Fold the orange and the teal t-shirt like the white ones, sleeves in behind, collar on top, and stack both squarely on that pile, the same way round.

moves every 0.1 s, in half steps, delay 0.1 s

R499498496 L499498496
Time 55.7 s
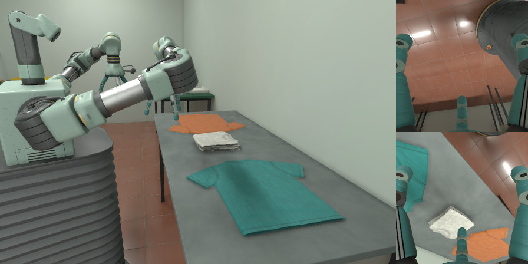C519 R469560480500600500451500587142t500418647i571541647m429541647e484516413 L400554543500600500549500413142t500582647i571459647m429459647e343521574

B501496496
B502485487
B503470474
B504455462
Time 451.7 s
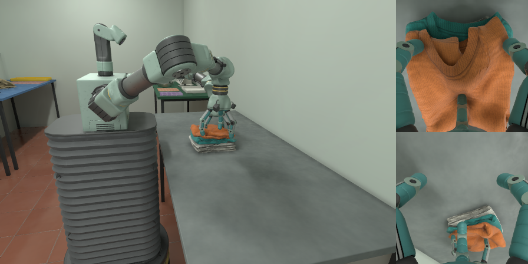C519 R520577472500600500427500568109t500437646i554532647m446531647e483505414 L530600543518598504566491425126t500571646i559466647m435463646e475526594

L505506503499500503500t500503500i504497500m494496499
L505504503499500503500
L505504503501500504500t500504500i504498500m496497500
L505504503499500504500i503498500m497498500
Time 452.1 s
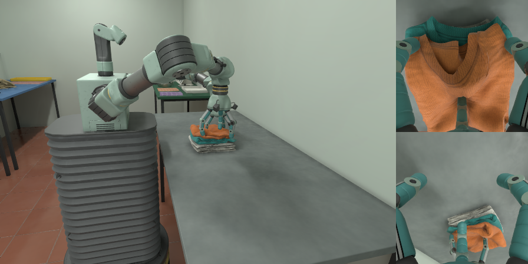C519 R520577472500600500427500568109t500437646i554532647m446531647e482505414 L532600544515599503566492425135t500573646i563463647m431460645e476527593

L505504503t500503500i503498500m497498500
L506504504499500503500t500503500i503498500
L506504504t500504500i504498500m498499500
L506504504499500503500t500504500m499499501
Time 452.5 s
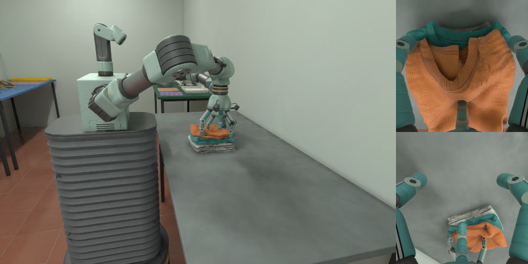C519 R520577472500600500427500568109t500437646i554532647m446531647e482505414 L533601544512599502566494425142t500578646i568461647m427458645e477528592

L507504502t500503500i503499500m499500501
L507504502501500502500m501500501
L505504503501500502500m502501501
L506502504501500502500m503502502
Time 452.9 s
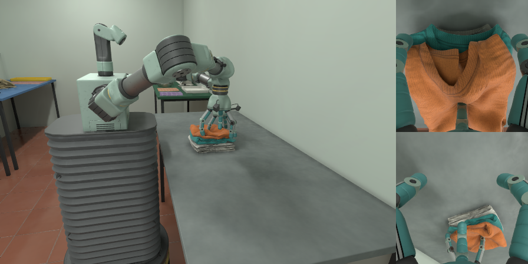C519 R520577472500600500427500568109t500437646i554532647m446531647e482505414 L534601544509600502567495425142t500582646i571459646m424456645e477529590

L506502504499500503500m505503503
hold
Lm507504503
L501500502m508505504
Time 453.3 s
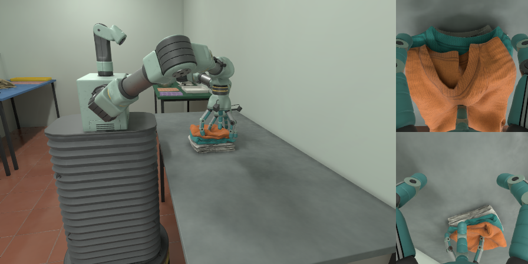C519 R520577472500600500427500568109t500437646i554532647m446531647e482505414 L535602544507600501567496426142t500582646i571459646m424456645e478529589

Lm509505504
hold
Lm508505503
Lm509505503
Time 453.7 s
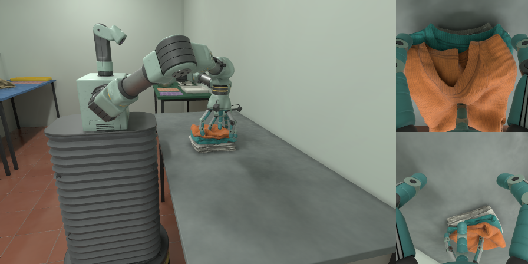C519 R520577472500600500427500568109t500437646i554532647m446531647e482505414 L535602544507600501567496425142t500582646i571459646m427458646e478530589

Lm508505503
hold
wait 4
L499494503
L499488503
